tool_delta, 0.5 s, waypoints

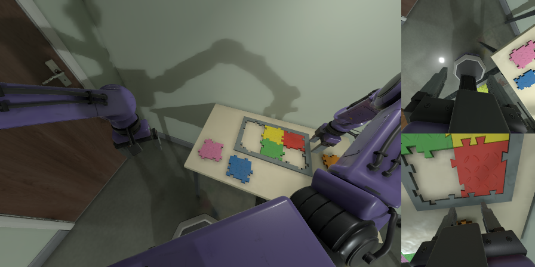R 583 582 369, 0 100 1, 32 -1 95, 58. L -200 411 243, 0 100 0, 95 0 31, 94. Base. Camera 638, 0 79 61, 100 0 0

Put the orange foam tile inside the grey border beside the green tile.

R442460498501500494500 L500499500500500500500 B500500500
